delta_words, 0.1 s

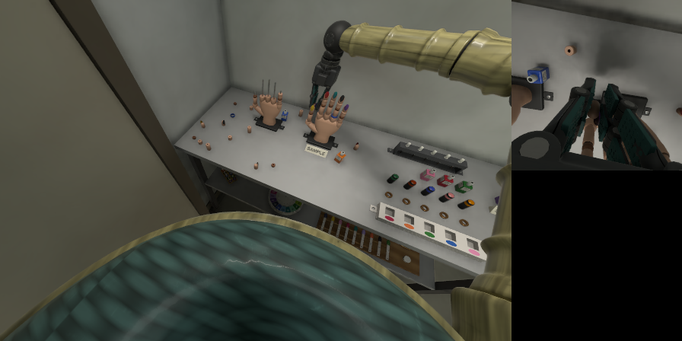R 255 482 671, -4 100 -5, 83 0 -55, 16. Camera 1367, 0 83 56, 100 0 0

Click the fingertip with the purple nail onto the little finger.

R left 2 up 32 near 1 cw 9 close 16
